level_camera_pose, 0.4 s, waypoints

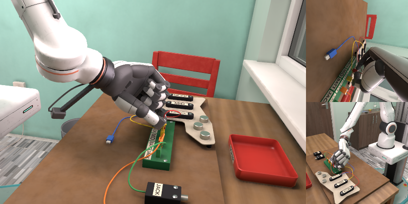R 51 286 540, 80 57 -16, 12 9 99, 0, tips 23 51 154, 26 80 157, 9 64 90, -15 61 80, -31 59 73. Base. Camera 1106, 2 40 92, 100 -6 0
R513571385580557484512509599000t500500500i500500500m500500500r500500500l500500500 B500500500

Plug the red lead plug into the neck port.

R513573385581557484513509599001t505528485i506474483r500500499l501500500
